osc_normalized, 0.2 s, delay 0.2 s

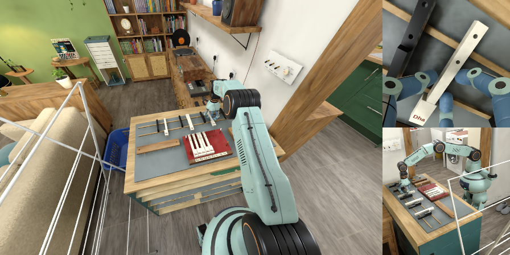R 663 -120 33, 1 0 -100, 1 -100 0, 26, tips 0 -21 147, 18 10 147, -19 11 146. Base. Head -14 49. Camera 44 191 687, 64 -16 -75, -25 -97 0

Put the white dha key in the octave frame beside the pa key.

[0.000, 0.000, 0.000, 0.000, 0.000, 0.000, 0.78, 0.000, -0.013, -0.006, 0.009, 0.007, -0.004, 0.019, -0.014, 0.001, 0.000, 0.000, 0.000, 0.000, 0.000]
